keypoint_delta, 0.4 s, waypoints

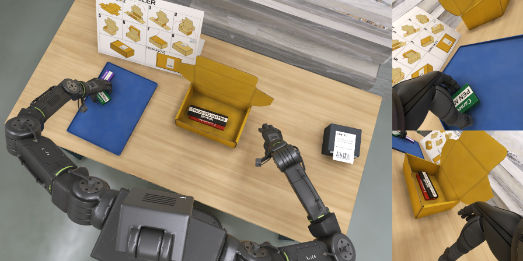R 256 1227 312, 0 100 0, -15 0 99, 81, tips 13 -11 103, 18 89 104, 3 90 106, -11 90 103, -23 85 87. L -369 1350 539, 0 100 0, -78 0 -63, 60, tips 12 -3 105, 18 -73 105, 3 -76 105, -11 -74 102, -23 -71 92. Base. Camera 2165, 1 96 28, 100 -1 0

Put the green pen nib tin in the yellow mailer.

R500500501t500500500i500500500m500500500r500500500l499503498 L500504500514499510482500484t500494500i500507500m500505501r500507500l500507500 B500500500
